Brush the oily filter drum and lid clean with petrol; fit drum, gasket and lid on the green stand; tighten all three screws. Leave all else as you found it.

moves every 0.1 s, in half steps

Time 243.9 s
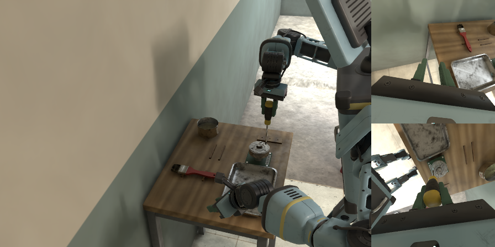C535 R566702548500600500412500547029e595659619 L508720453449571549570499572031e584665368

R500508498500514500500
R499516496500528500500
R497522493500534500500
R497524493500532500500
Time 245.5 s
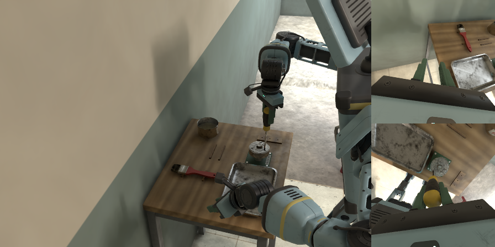C535 R565709546500600499467501595029e594662618 L508720453450571549570499572031e584665368

R500506502502558500500
R500506502502558500500e498490498
R500506502502558500500
R499504504502558498500
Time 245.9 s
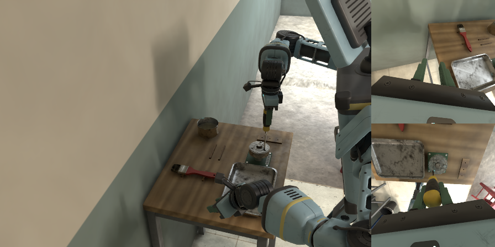C535 R565709546500600499504501600029e594661619 L508720453450571549570499572031e584665368

R500500502502558498500
R500500502502558498500
R502500500502558498500
R502500502502558498500
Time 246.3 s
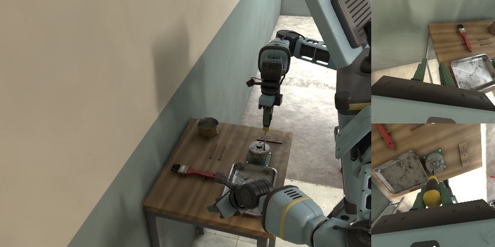C535 R565710546500600499551501586029e594660619 L508720453449571549570499572031e584664368

R502500502502556498500
R502500502502556498500
R502500500503558496500
R502500500503558496500
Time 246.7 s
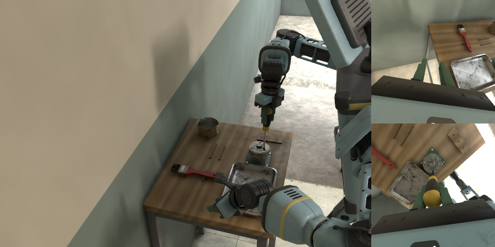C535 R565710546499600499582502557029e594660618 L508720453449571549570499572031e584664368

R502500500501556496500
R504500501501556496500
R504500501501558496500
R504500501499554496500e500490498
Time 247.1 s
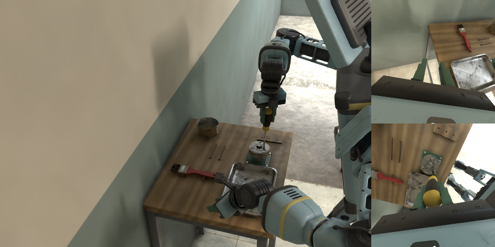C535 R564710546498600500598502518029e594659618 L508720453450571549570499572031e584664368

R504500501499532496500
R504500499501512496500
hold
hold
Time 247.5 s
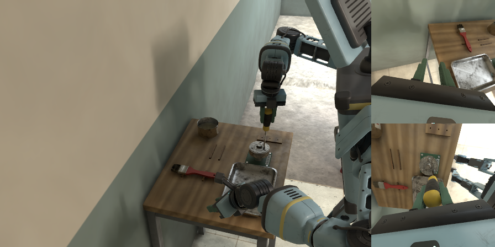C535 R564710546498600500600502502029e594657618 L508720453450571549570499572031e584664368

R504494501
R504488501499490496500
R504490499501450496500
R502496498501406496500
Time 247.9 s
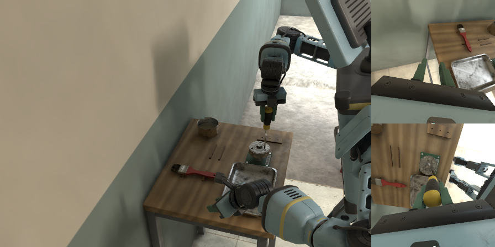C535 R565708546500600500598500517029e594657618 L508720453449571549570499572031e584664368

R500500500500386498500
R500500500500384500500
R502500500500384502500
R502498502500384502500e502504502
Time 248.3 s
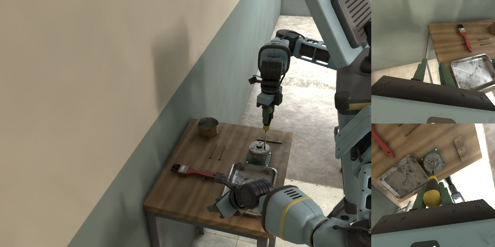C535 R565708546500600500551500586029e593660618 L508720453449571549570499572031e584664368

R502500502502384500500
R500500502502382500500
R500500500500382500500
R500500502500382500500
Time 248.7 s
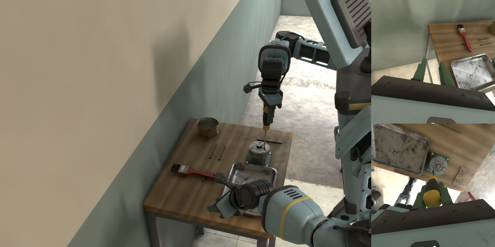C535 R565708547500600500467500595029e593662618 L508720453449571549570499572031e584664368

R500500502500384500500e500502500
R500500502500384500500
R500500500502384500500
R498498500502382500500
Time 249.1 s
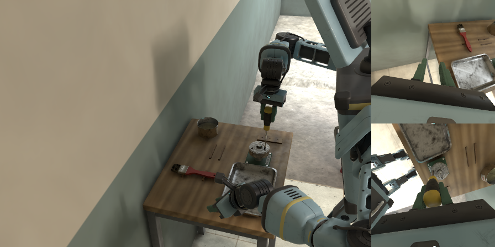C535 R565708547500600500411500546029e593663618 L508720453449571549570499572031e584664368

R498500500500382498500
R498500502500382498500
R498500500500382500500e502502500
R500500500500384500500
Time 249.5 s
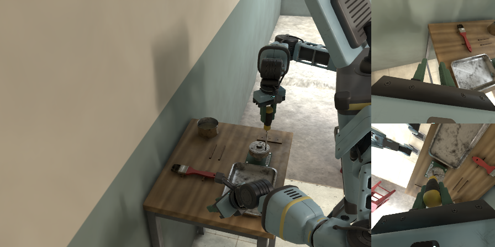C535 R565708547500600500413500451029e593665618 L508720453449571549570499572031e584664368

R500500500500384500500
R498502500500382500500
R498500498502382500500
R500500498502390500500
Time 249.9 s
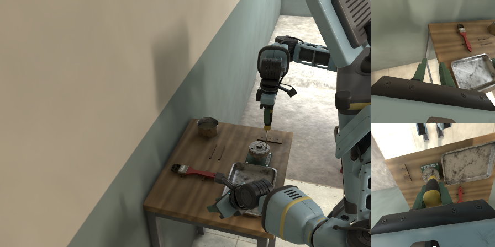C535 R565708547500600500481500402029e593666618 L508720453450571549570499572031e584665368

R500500498500430500500
hold
R500500502500496500500
hold
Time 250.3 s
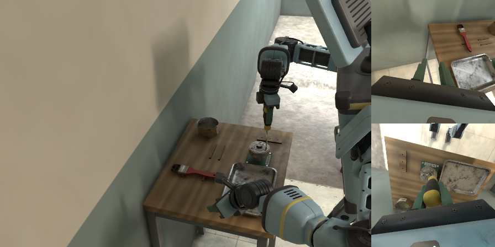C535 R565708547500600500512500401029e593667617 L508720453449571549570499572031e584665368

R500500500
hold
R500506500
R500510500500504500500
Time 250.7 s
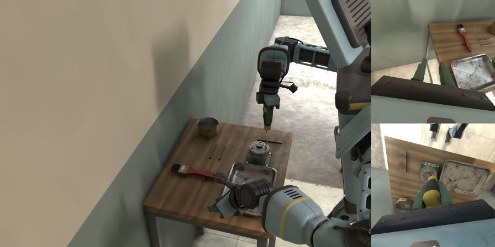C535 R564709547500600500512500401029e593667618 L508720453449571549570499572031e584665368

R500508500500524500500e502498502
R502506500498546498500e500496502
R502506500498556498500
R502506500498560498500
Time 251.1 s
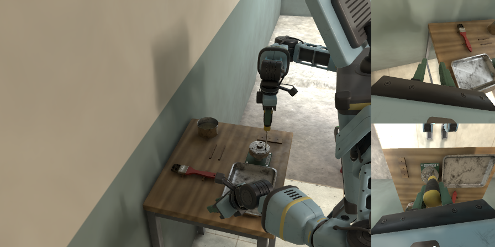C535 R564709547499600500489500401029e593667618 L508720453450571549570499572031e584665368

R502504500500560500500
R502504500500560500500
R500504500500558500500
R500502500500558500500
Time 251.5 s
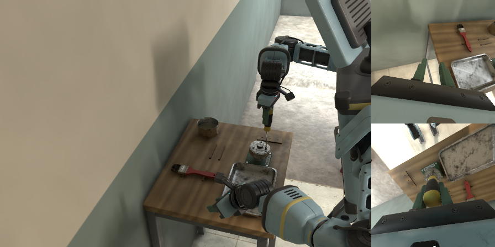C535 R565710547500600500448500414029e593667618 L508720453449571549570499572031e584664368

R500502500500560500500
R502502500498560500500
R502502498498560500500
R500502498498558500500
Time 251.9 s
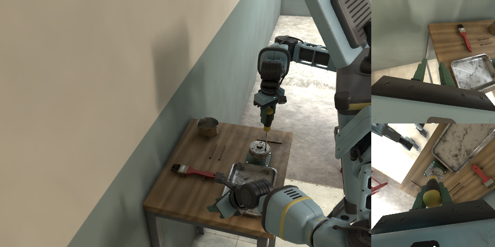C535 R565710547499600501414500449029e593666618 L508720453449571549570499572031e584664368

R500502498498558500500
R500502498498560500500
R500502498498562500500
R500502498498562502500e505494505
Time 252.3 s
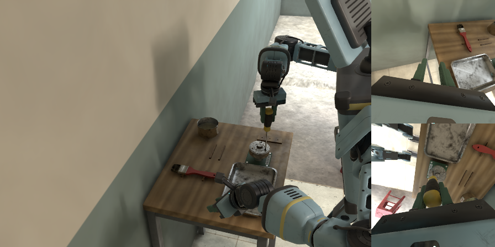C535 R565710547500600501401500489029e593666618 L508720453449571549570499572031e584664368

R500502498498560502500
R500502498498558502500
R498504500498546502500
R498504500498532502500
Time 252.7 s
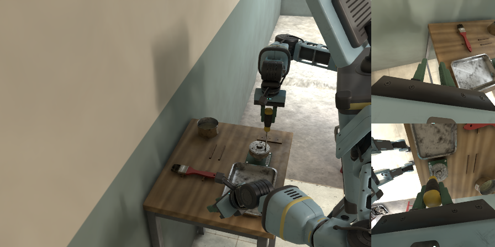C535 R565710547500600501404500527029e593665618 L508720453449571549570499572031e584665368

R498504500498524502500
R498504500498522502500
R498504500498522502500
R498504500498524502500
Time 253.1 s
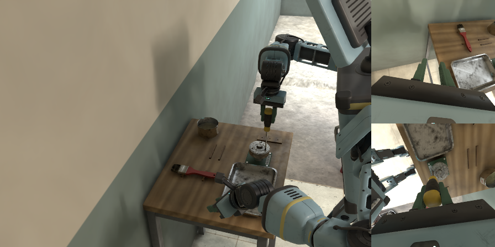C535 R566710547501600501408500539029e593665618 L508720453449571549570499572031e584665368

R498504498498524502500
R498504498498524502500
R498504498498522502500
R498504500498524502500
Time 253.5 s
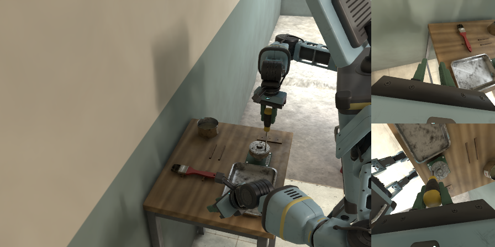C535 R566710547501600501416500554029e593665618 L508720453449571549570499572031e584665368

R498504500498524502500
R498504500500524502500
R498504500500524502500
R498504500500524502500
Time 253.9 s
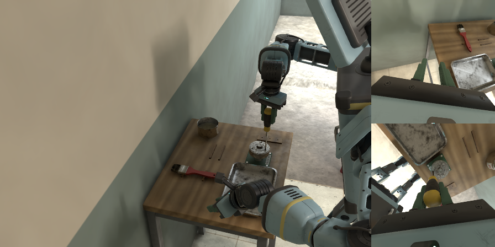C535 R566710547500600501423500564029e593665618 L508720453449571549570499572031e584665368

R498504500500524502500
R498504500500524502500
R498504500498524502500
R496504499498524502500
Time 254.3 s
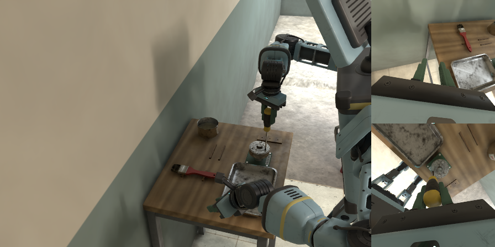C535 R566710547500600501434500575029e593665618 L508720453449571549570499572031e584665368

R496504499500524502500
R498504500500526502500
R500500500500496500500
hold
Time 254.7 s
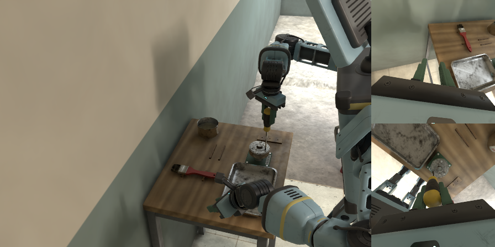C535 R566710547500600501440500580029e593664618 L508720453449571549570499572031e584665368

hold
hold
hold
R500492500
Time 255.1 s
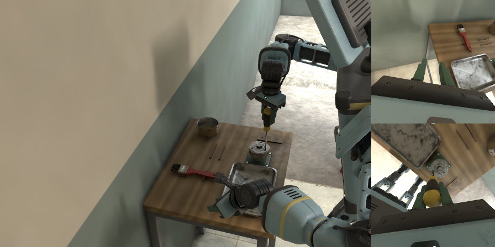C535 R566709547500600501438499579029e593664618 L508720453449571549570499572031e584665368

R500482500
R500476500
R500478502500494500500
R498478514498470500500
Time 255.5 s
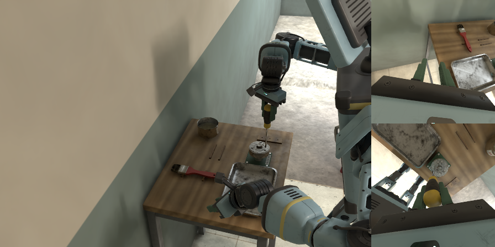C535 R566705547500600501437500578029e593662618 L508720453449571549570499572031e584664368

R496480528498450500500
R492488543498452500500
R491496551500466500500
R492498545500478500500
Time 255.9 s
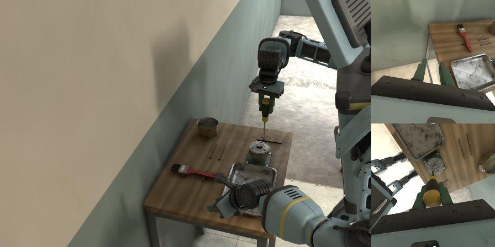C535 R564703554501600499417501556029e598663623 L508720453449571550570499572031e584665368

R494498531500484500500
R495500518
hold
R500500502
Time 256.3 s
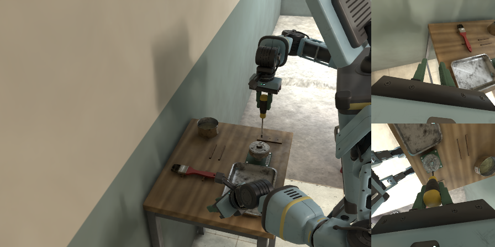C535 R563702560501600499412501548029e601663626 L508720453449571549570499572031e584665368

R500500500500498500500
hold
hold
hold
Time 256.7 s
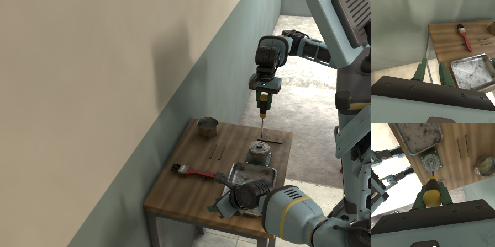C535 R563703560501600499412501547029e601663626 L508720453449571549570499572031e584665368

R500512502500524500500
R498522502502544502500
R498528502502540502500
R500526502500524500500
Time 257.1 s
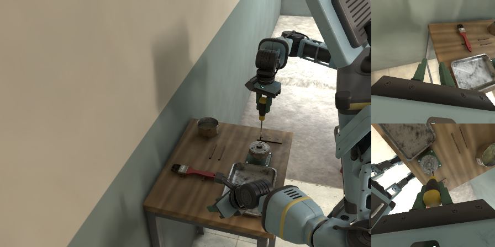C535 R563706560500600500423500564029e601665626 L508720453449571549570499572031e584665368

R500520502500512500500
R500510500
R500506498
hold
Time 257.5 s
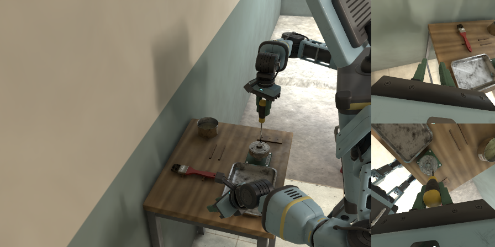C535 R563709560499600500428499570029e601666626 L508720453449571549570499572031e584665368

hold
R500506500498522500500
R500506500498546500500
R500506500498556500500e502496502
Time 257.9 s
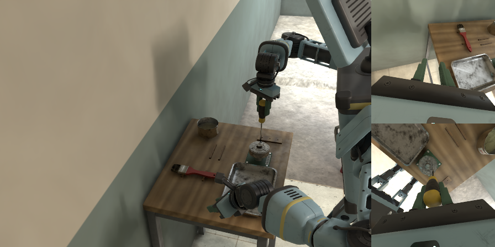C535 R563709560500600500441500581029e601666626 L508720453450571549570499572031e584665368

R500506498500558500500
R500506498500558500500
R500506500500556500500
R500506500500556500500
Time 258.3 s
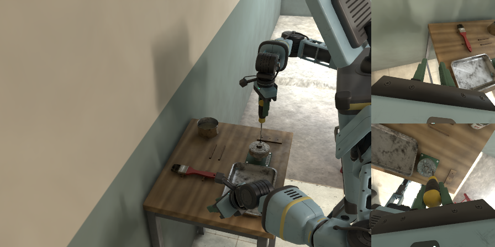C535 R563709560500600500479500598029e601665626 L508720453449571549570499572031e584665368

R500506500500558500500
R500506500500558500500
R500506500500558500500
R500506500500558500500
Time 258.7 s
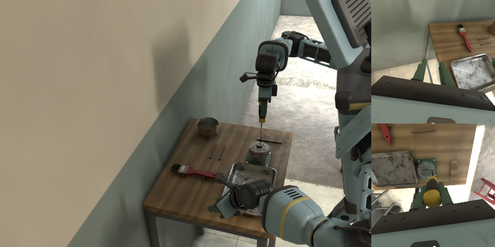C535 R563709560500600500522500598029e601665626 L508720453449571549570499572031e584665368

R500506502500556500500
R500506502500556500500
R500506502500558500500
R500506500502558500500e500492498
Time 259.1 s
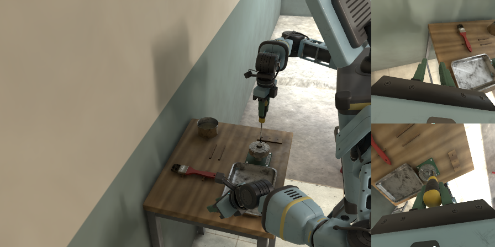C535 R563709560500600499560501580029e602665627 L508720453449571549570499572031e584665368

R500506500502558498500
R500506502502558498500
R500506502500558498500
R500506502500556500500
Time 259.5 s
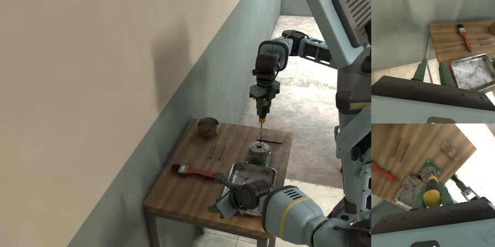C535 R563709559500600499588501548029e602664626 L508720453449571549570499572031e584665368

R500506502502556498500
R500506502502558498500
R500506502502554498500
R500504502500534500500
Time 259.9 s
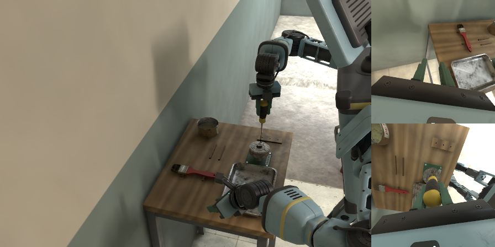C535 R563709560500600500599500512029e601664626 L508720453450571549570499572031e584665368

R500502500500512500500
hold
hold
R500496502
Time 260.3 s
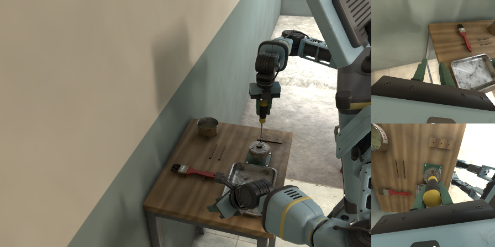C535 R563709559500600500600500502029e601664626 L508720453449571549570499572031e584665368

R500490502500492500500
R502488500500450500500
R502494500502406500500
R502500500502388500500e498500500
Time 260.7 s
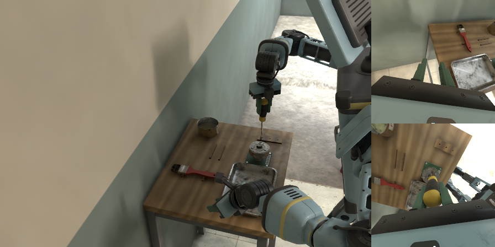C535 R563708560500600500593500537029e601664626 L508720453449571549570499572031e584665368

R500500500500384500500
R500500502500384500500
R500498502500384500500
R500500502502382500500
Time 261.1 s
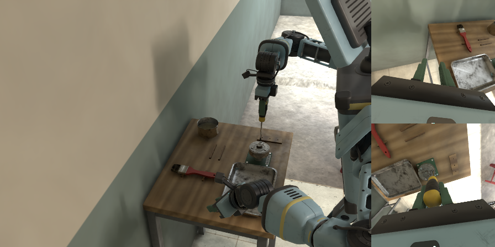C535 R563708560500600500532500595029e601665626 L508720453449571549570499572031e584664368

R500500502502382500500e500502500
R500500500500382500500
R498500500500384500500
R498500502500384500500
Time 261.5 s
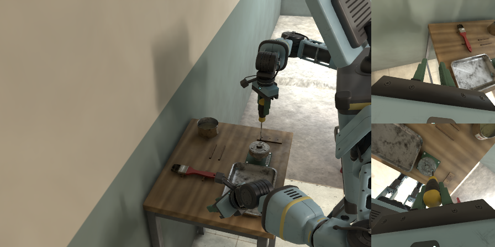C535 R563708560500600500448500586029e601666626 L508720453449571549570499572031e584664368

R498500502500382500500e500500500
R500500500502382500500
R500500500502382500500
R498500500500384500500
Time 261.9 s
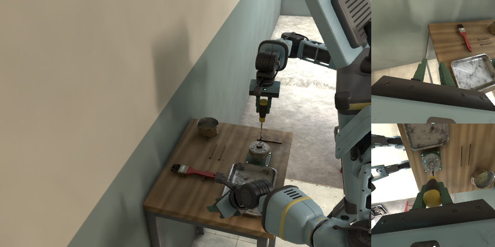C535 R563708560499600500401499515029e601666626 L508720453449571549570499572031e584664368

R498500500500384498500
R498500498502382498500
R498500498500382500500e498498498
R500500498500384500500
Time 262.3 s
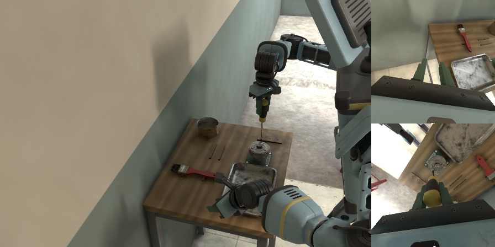C535 R562708560500600500425500434029e601668626 L508720453449571549570499572031e584664368

R500498500500382500500
R500502498500382500500
R500502500500392500500
R500502500502432500500
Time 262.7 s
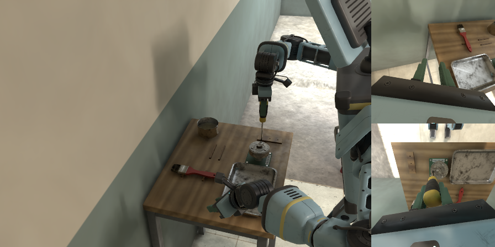C535 R562708560500600499500499400029e600669625 L508720453449571549570499572031e584664368

R500500500502474500500
hold
hold
R500506500e504492503
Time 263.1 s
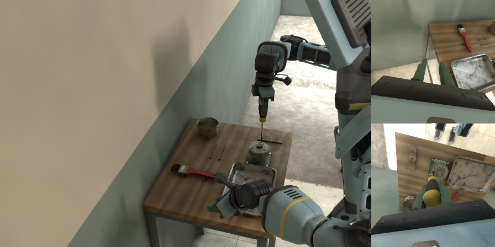C535 R562708560500600500511500401029e600669625 L508720453449571549570499572031e584664368

R500510500500504500500e505484505
R500508500498524500500e505478505
R500504500498546500500
R502502500498556500500
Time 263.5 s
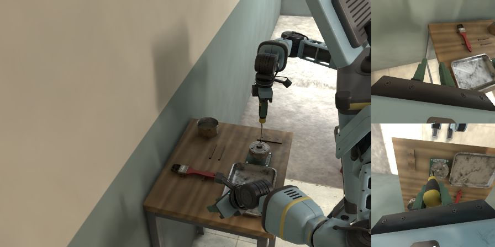C535 R562709560500600500499500400029e601665626 L508720453450571549570499572031e584665368

R502502500498558500500
R500502500498560498500
R500502498498560498500
R500502498500558500500
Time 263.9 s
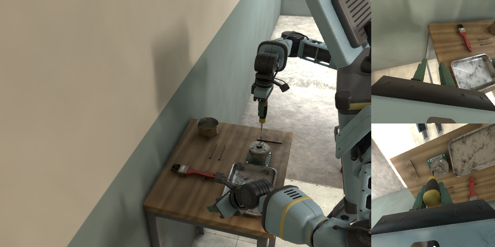C535 R562709560500600500453500412029e601665626 L508720453450571549570499572031e584665368

R502502498498558500500
R502502500498560500500
R500502500498560500500
R500500498498558500500e502492500
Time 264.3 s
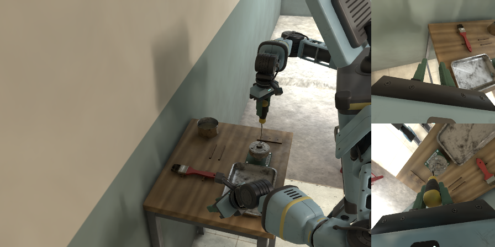C535 R562709560500600500420500441029e601665626 L508720453449571549570499572031e584665368

R500500498498558500500
R500500498498558500500
R500502500498560500500
R500502500498560502500
